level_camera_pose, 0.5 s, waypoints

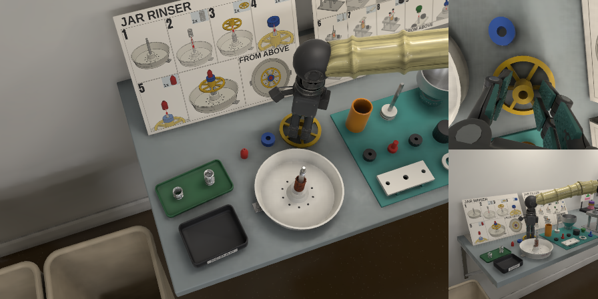R 160 945 621, 0 100 0, 26 0 97, 46. Camera 975, -3 86 50, 100 3 0
R540736405500600500526500597046

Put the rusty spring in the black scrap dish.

R539714400500600501542499591040
